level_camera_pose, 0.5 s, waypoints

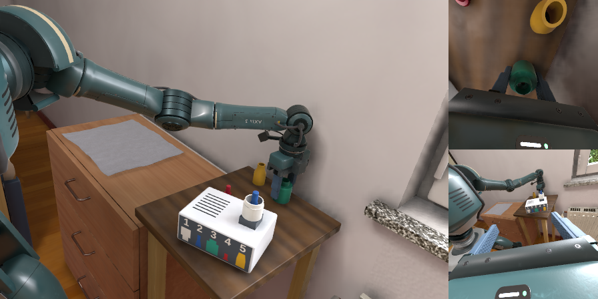R -164 256 128, 28 17 94, 95 5 -29, 110. L 211 503 769, 0 100 1, 77 0 64, 48. Base. Camera 1312, 5 46 89, 99 -11 0
R459564282528517594595505471110 L553626442500600501577500564048 B500500500

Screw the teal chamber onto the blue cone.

L538593414500600500587500550043
